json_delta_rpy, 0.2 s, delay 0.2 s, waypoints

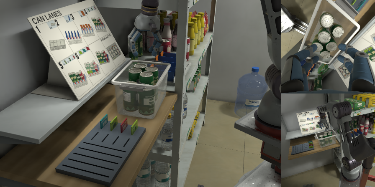R 641 -422 244, 2 -17 -99, 90 -43 9, 55, tips 19 -36 146, 18 35 147, -18 35 147, -18 -35 146. Base. Camera 1387 407 600, -59 -68 -44, -75 66 -1

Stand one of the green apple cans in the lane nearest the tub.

{"arm": {"position": {"x": -0.1, "y": 5.5, "z": -13.0}, "rotation": {"roll": 2.3, "pitch": -3.5, "yaw": -43.8}, "thumb": {"thumb_x": 0.0, "thumb_y": -1.0, "thumb_z": -0.7}, "index": {"index_x": 0.0, "index_y": 1.2, "index_z": 0.1}, "middle": {"middle_x": 0.0, "middle_y": 1.2, "middle_z": 0.1}, "ring": {"ring_x": 0.0, "ring_y": -2.0, "ring_z": 0.0}}, "base": {"forward": -0.1, "left": 0.1, "turn_left": 0.0}}
